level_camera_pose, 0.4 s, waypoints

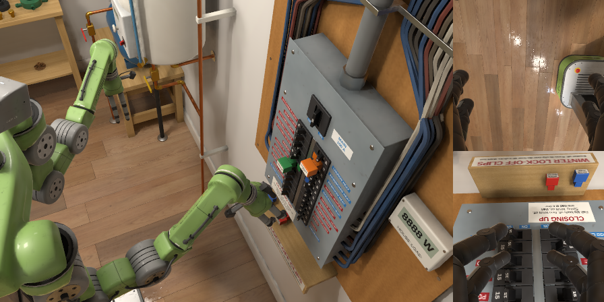R 167 1052 623, 54 81 24, -40 0 92, 44, tips 18 -30 146, 18 30 147, -18 29 146, -18 -30 147. L -375 1168 1124, 0 100 0, 42 0 -91, 126, tips 18 74 147, 18 -74 147, -18 -74 147, -18 74 147. Base. Camera 2154, 3 79 62, 100 -3 0
R542763406554581524460500592044t500500500i500500500m500500500r500500500 L406792531500600500542500409126t500500500i500500500m500500500r500500500 B500500500

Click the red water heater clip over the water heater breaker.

R537797418542589519459500591043t500501500
